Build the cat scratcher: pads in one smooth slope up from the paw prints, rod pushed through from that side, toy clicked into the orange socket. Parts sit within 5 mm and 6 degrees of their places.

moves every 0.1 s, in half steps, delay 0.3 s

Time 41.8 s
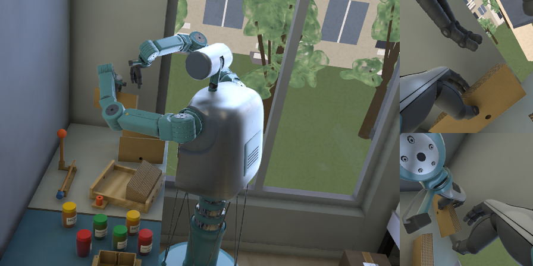C528 R455710747507600500454503589053t515513625i521581625m504581625e517661774 L431729758503597524485524404040t515482624i521427625m504427625e444712661

L524500413500536502500
L524504411500538500500
L523504409500540500500
L524504411500540500500e494512446
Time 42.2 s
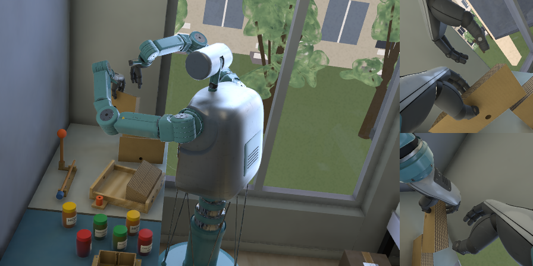C528 R455709747507600500454503589053t515513625i521581625m504581625e517661774 L435726742506597523462524411040t515482624i521427625m504427625e441715649

L526506411500538502500
L526506411500538502500
L524506411500538500500
L524504411500538500500
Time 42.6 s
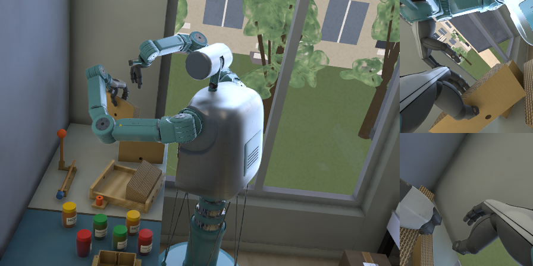C528 R455709747507600500454503589053t515513625i521581625m504581625e517661774 L440726722511597522438524425040t515482624i521427625m504427625e439718638

L524506411502540500500
L526504411502540500500
L526506411500538500500
L524506411500538500500e504494446
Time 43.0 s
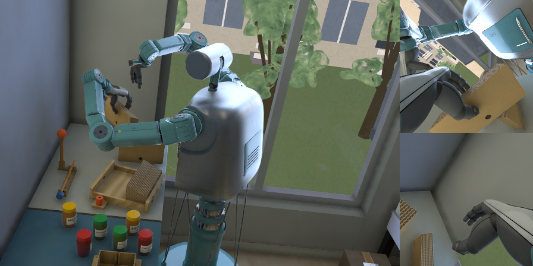C528 R455709747507600500454503589053t515513625i521581625m504581625e517661775 L446727703515597519420524445040t515482624i521427625m504427625e440721628

L524504411502538500500e504482440
L524504411502538500500e506476436
L526504411500538500500e510480438
L526504411500540500500e512476442
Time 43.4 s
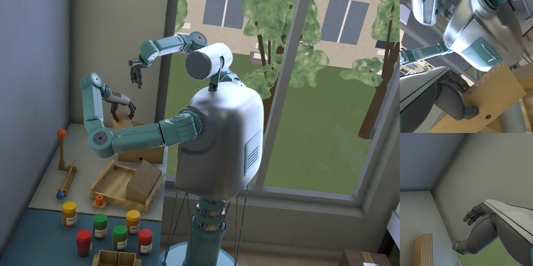C528 R455709747507600500454503589053t515513625i521581625m504581625e517661774 L451728684519597516408523470040t515482624i521427625m504427625e441720616

L526504411502540498500e514482446
L524506413502538498500e517482448
L522514417502536498500e520480443
L520524425500532498500e522476445
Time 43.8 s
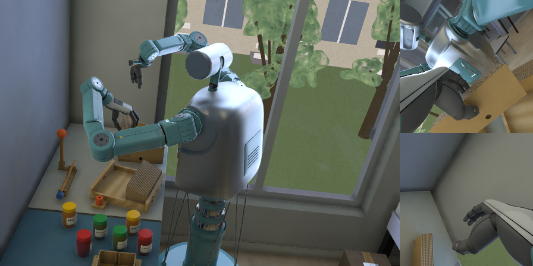C528 R455709747507600500454503589053t515513625i521581625m504581625e517661774 L456728665522597511403523497040t515482624i521427625m504427625e443716603

L516550444500524500500e525492453
L511572462500516500500e523510465
L505588480500510498500
L502592492
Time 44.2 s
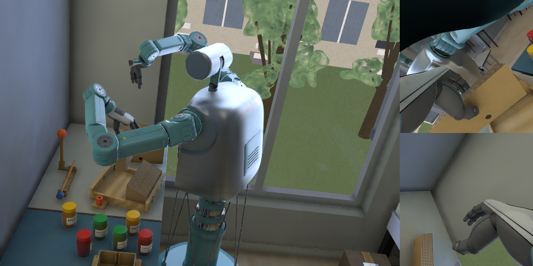C528 R455709747507600500454503589053t515513625i521581625m504581625e517661774 L461734649525597507405523520040t515482624i521427625m504427625e448712592

L500574498
L500550500
L500524502t501489498i499506499m500503499
L500506502500500502500
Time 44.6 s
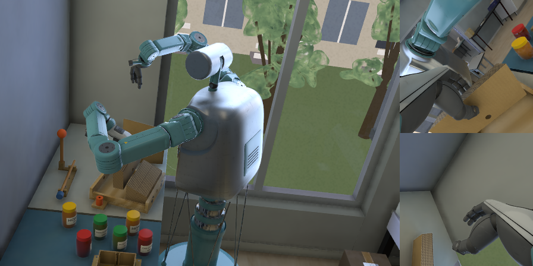C528 R455710747507600500454503589053t515513625i521581625m504581625e517661774 L462752647526596506406524524040t515482624i521427625m504427625e451718589

hold
L500498500
L502500500
L506508498
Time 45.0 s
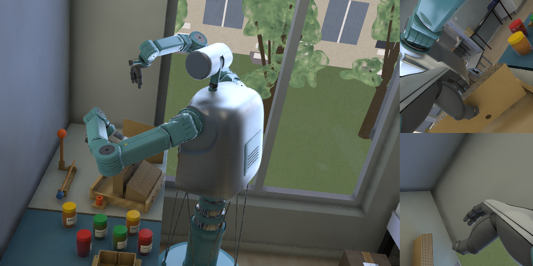C528 R455709747507600500454503589053t515513625i521581625m504581625e517661774 L462755647525597506406523524040t515482624i521427625m504427625e452719589

L512514496498500500500
L512518492496500502500
L510520490
L506518492
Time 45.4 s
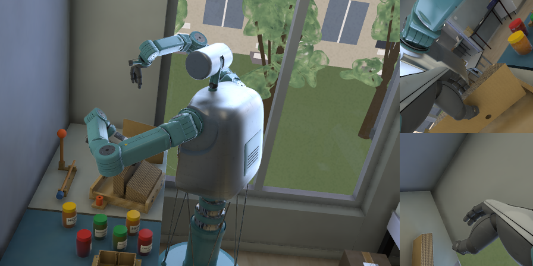C528 R455709747507600500454503589053t515513625i521581625m504581625e517661774 L463757646525597505406523524040t515482624i521427625m504427625e452719589

L502514494
L500512494498500500500
L500510496
L502508500496500500500
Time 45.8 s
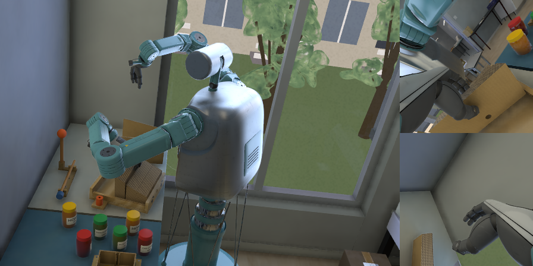C528 R455709747507600500454503589053t515513625i521581625m504581625e517661774 L464761644524597504405523523040t515482624i521427625m504427625e453720587

L504506504
L504504506496500502500
L504502506496500502500
hold
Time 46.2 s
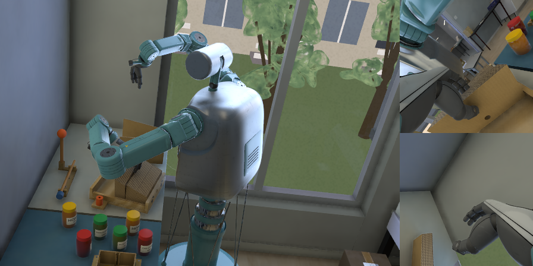C528 R455709747507600500454503589053t515513625i521581625m504581625e517661774 L464763644524597502405523523040t515482624i521427625m504427625e453721588

hold
L500500500
hold
Lt500492499i500504500m500502500
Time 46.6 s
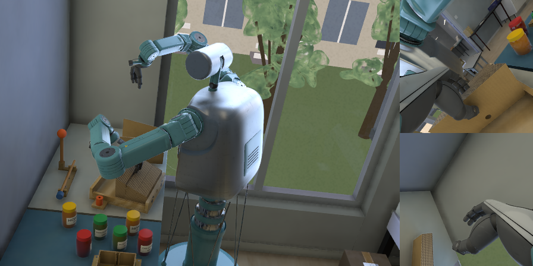C528 R455709747507600500454503589053t515513625i521581625m504581625e517661774 L465763645523597500405523522040t515482624i521427625m504427625e453721588

L500500500t500497500i500501500m500501500
Lt500501500i500499500m500499500
Lt500501500
Lt500502500i500498500m500498500
Lt500502500i500498500m500497500
Lt500505500i500494500m500494500
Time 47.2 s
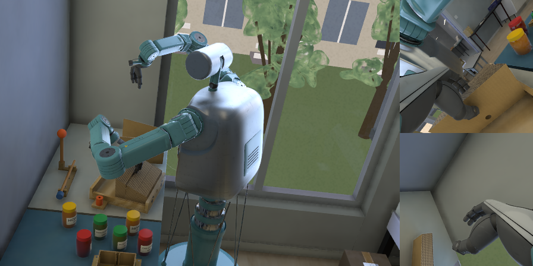C528 R455709747507600500454503589053t515513625i521581625m504581625e517661774 L465763645523597500405523522043t515484624i521426625m504426625e453721588

Lt500504500m500494500
Li500495500
Lt500501500
L500498500
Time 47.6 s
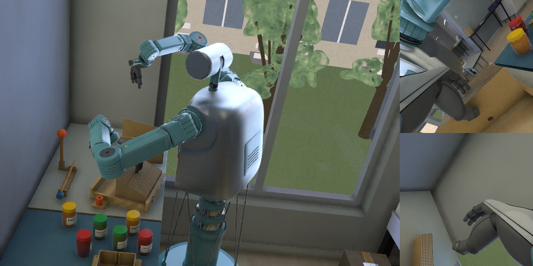C528 R455709747507600500454503589053t515513625i521581625m504581625e517661774 L465763645524597500405523522050t515487624i521422625m504421625e453721588

L500484500
L500466500
L500448500
L500438500
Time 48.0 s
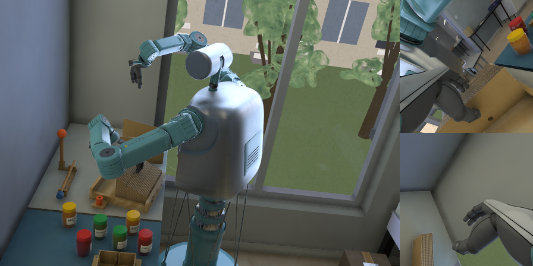C528 R455709747507600500454503589053t515513625i521581625m504581625e517661774 L465762645524597500405523523055t515488624i521419625m504418625e453721588

L500448500e492476500
L500464500
L500482500
hold
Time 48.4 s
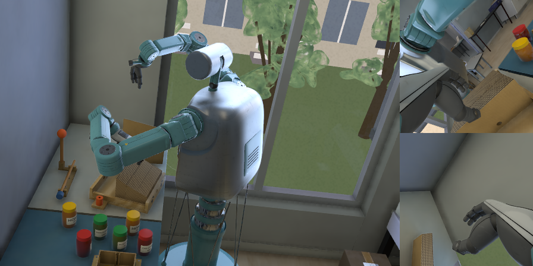C528 R455710747507600500454503589053t515513625i521581625m504581625e517661774 L465750645523597501405522522055t515488624i521419625m504418625e452717588

hold
L500500500
R500490500e494508504 L500490500e504506504
R502472498e488514506 L502474500e508500506
R502456498500500502500e488510504 L502460500e508478506
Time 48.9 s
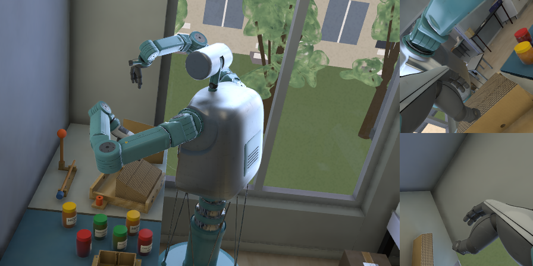C528 R455709747507600501454503589053t515513625i521581625m504581625e517661774 L465748645523597500405523522055t515488624i521419625m504418625e451716588

R502446500e490504500 L502448498e506458502
R500452500e492496496 L500450500e504452502
R500460500e496486492 L500458500e504452502
R500464500e502476492 L500462500e506454502
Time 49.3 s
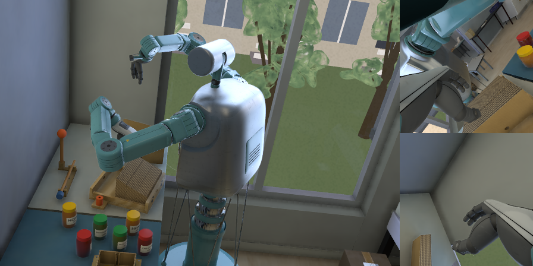C528 R455699747506600500454502589053t515513625i521581625m504581625e515663775 L465739645523597501405523522055t515488624i521419625m504418625e453712589

R498460500e504468492 L500460500e506452502
R498466500e504466492 L498466500e506452502
R498482500e504474494 L498480500e504464502
R498496502500500498500e502488498
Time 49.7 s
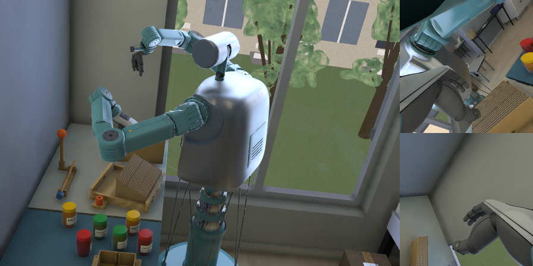C528 R455691747506600501454502589053t515513625i521581625m504581625e515658774 L465730645524597500405523523055t515488624i521419625m504418625e454701590

R498502502e498500498
hold
L500498500
hold
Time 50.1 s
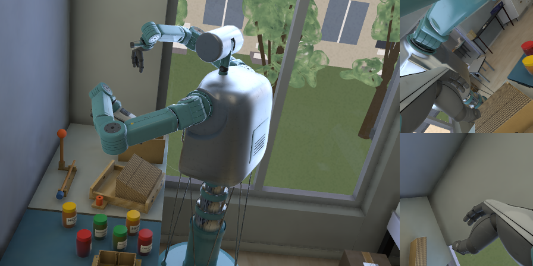C528 R455690747507600500454503589053t515513625i521581625m504581625e515655773 L465729645524597500405523522055t515488624i521419625m504418625e454697589

L500500506498496500500t500501500i500499500m500499500
L500502514498488500500
L503506522500480502500
L503508532500472504500
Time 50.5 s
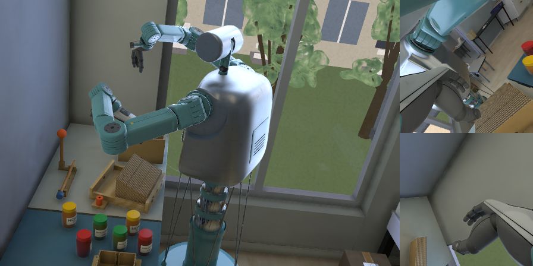C528 R455690747507600501454503589053t515513625i521581625m504581625e515655773 L465729646524597500405523520055t515489624i521418625m504418625e454697590

L503510540500466504500
L503512544500464504500
L503512544498464506500
L505512544498462506500
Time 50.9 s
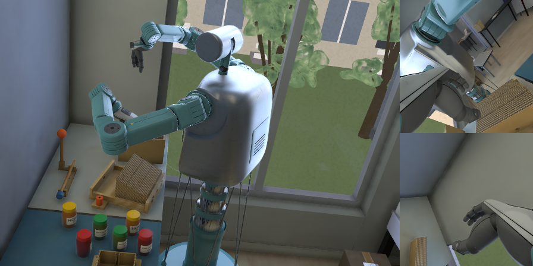C528 R455689747507600501454503589053t515513625i521581625m504581625e515655773 L466730652521598504402521503056t515489624i521418625m504418625e454697590

L505512544500462504500
L505510544500462504500
L503510544498464504500
L503512544498464504500
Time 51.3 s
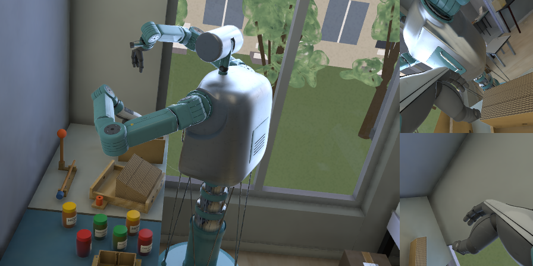C528 R455689747507600501454503589053t515513625i521581625m504581625e515655773 L466733662516598508405517475056t515489624i521418625m504418625e455699589

L505512544498462502500
L505512544498462502500
L503512544498462504500
L503512544496464504500
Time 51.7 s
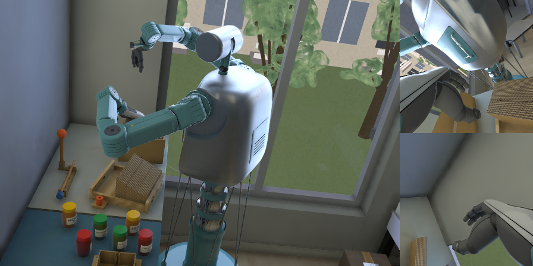C528 R455689747507600501454503589053t515513625i521581625m504581625e515655773 L467736672510599509416514447056t515489624i521418625m504418625e455700590

L505512544496464502500e492500510
L503512546498462502500
L503512544496462502500
L505510544496464502500
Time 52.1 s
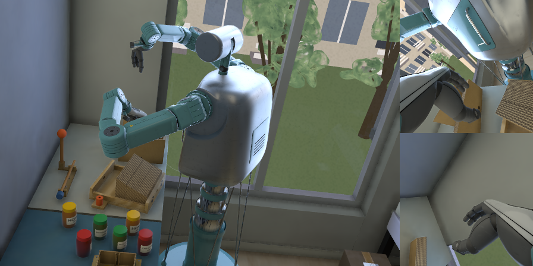C528 R455690747507600501454503589053t515513625i521581625m504581625e515655773 L468738681506599509431510428056t515489624i521418625m504418625e454701592

L505510546496464502500
L503512546496462502500
L503512546496462500500
L505512544496462500500
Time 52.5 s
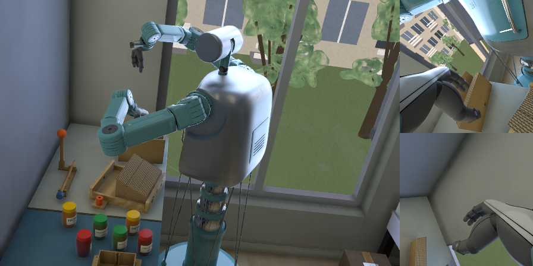C528 R455689747507600501454503589053t515513625i521581625m504581625e515655773 L468741690502600506453507412056t515489624i521418625m504418625e452702597

L505512544496462500500
L503512546496462500500
L503510546496464500500
L503510542498466500500
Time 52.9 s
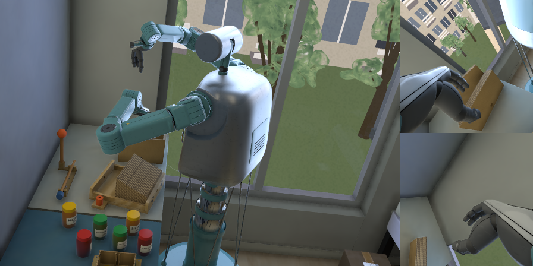C528 R455689747507600501454503589053t515513625i521581625m504581625e515655773 L469743700500600503479503402056t515489624i521418625m504418625e450706605

L503510536498470500500
L501512526498478500500
L500516516498486500500
L500522508500492500500
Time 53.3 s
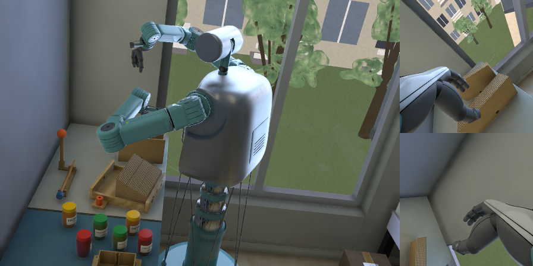C528 R455689747507600501454503589053t515513625i521581625m504581625e515655773 L470746709500600501504501400056t515489624i521418625m504418625e449711616

L500522504500496500500
hold
hold
hold
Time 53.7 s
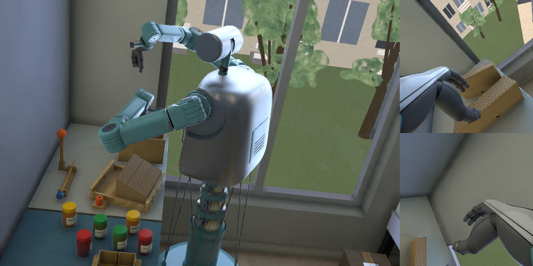C528 R455689747507600501454503589053t515513625i521581625m504581625e515655773 L470750711500600500511500401056t515489624i521418625m504418625e450714618

L500516500
L500534500
L500544500
L500546500
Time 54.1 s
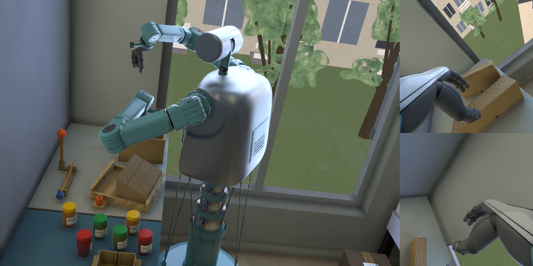C528 R455689747507600501454503589053t515513625i521581625m504581625e515655773 L470751711500600500511500401056t515489624i521418625m504418625e451714618

L500542500
L500532500
L500516500
hold
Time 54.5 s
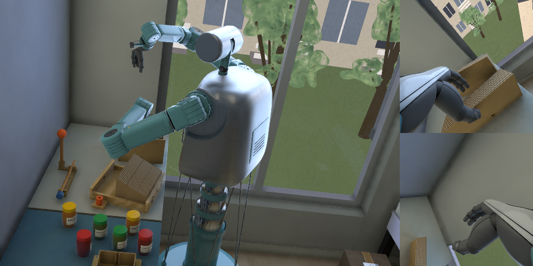C528 R455689747507600501454503589053t515513625i521581625m504581625e515655773 L470761711500600500511500401056t515489624i521418625m504418625e453719617

hold
L500500500t500497500i500503500m500503500
Lt500495500i500505500m500505500
Lt500495500
Lt500495500i500505500m500505500
Lt500496500i500505500m500505500
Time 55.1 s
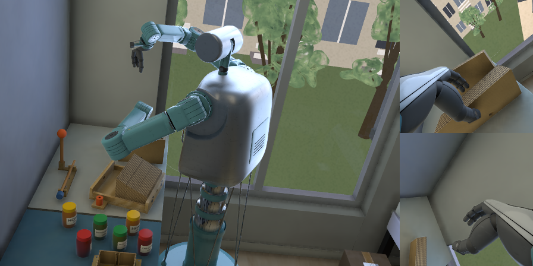C528 R455689747507600501454503589053t515513625i521581625m504581625e515655773 L470763711500600500511500401052t515487624i521420625m504420625e454720617

Lt500496500m500505500
Lt500496500i500504500m500505500
Lt500501500i500504500m500502500
Lt500499500i500501500
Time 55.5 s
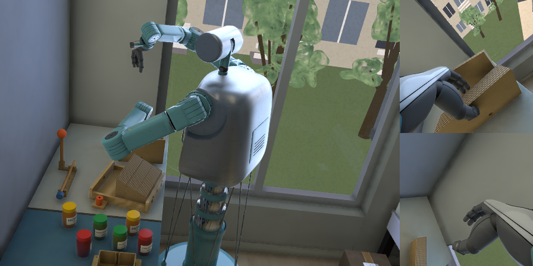C528 R455689747507600501454503589053t515513625i521581625m504581625e515655773 L470763711500600500511500401043t515483624i521425625m504425625e454720617

Lt500494499i500502499
Lt501489498i500504499m500502499
Lt501488498i500505499m500503499
Lt501489498i500506499m500505499
Li500507499
hold
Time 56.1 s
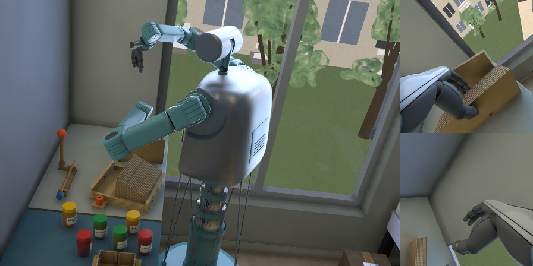C528 R455689747507600501454503589053t515513625i521581625m504581625e515655773 L470763711500600500511500401040t515481624i521427625m504427625e454720617

Lt500490499
hold
L500496500
L500478500e492484502
L500452500
L500424500
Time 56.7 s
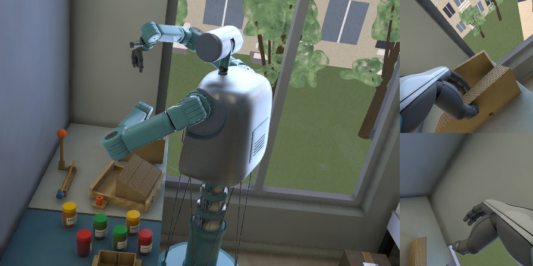C528 R455689747507600501454503589053t515513625i521581625m504581625e515655773 L470763711500600500511500401039t515482624i521428625m504428625e454720617

L498406498500502500500
L498406492500508500500
L496418484500514500500
L493440474500520500500
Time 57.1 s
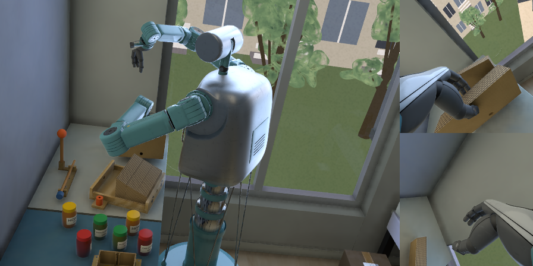C528 R455689747507600501454503589053t515513625i521581625m504581625e515655773 L470748711500600500511500401039t515481624i521428625m504427625e450713618

L491458468500526502500
L489470462500532502500
L487476458500536502500
L487480456500538502500
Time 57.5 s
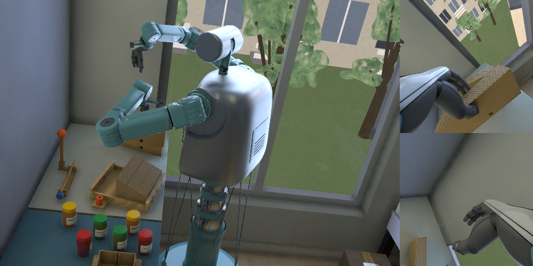C528 R455689747507600501454503589053t515513625i521581625m504581625e515655773 L469734706499600501497501400039t515481624i521428625m504427626e447704615

L487480456500538502500
L487478456500538502500
L487480456500538502500
L487480456500538502500
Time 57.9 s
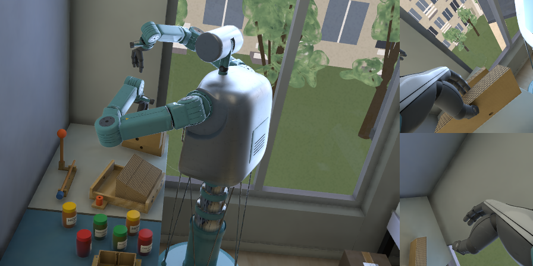C528 R455689747507600500454503589053t515513625i521581625m504581625e515655773 L466730697498600502470501405039t515481624i521428625m504427625e448700606

L487480456500538502500
L487478454500538504500
L487478454502538504500
L487480456502538502500
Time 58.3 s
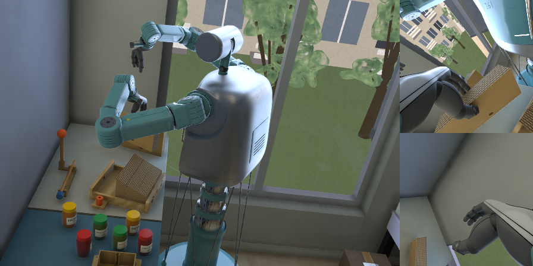C528 R455689747507600500454503589053t515513624i521581625m504581625e515655773 L463726689497600503447501415039t515481624i521428625m504427626e449697600

L487480456500538502500
L487480456500538502500
L487480456500538502500
L487480456502538500500e500486494
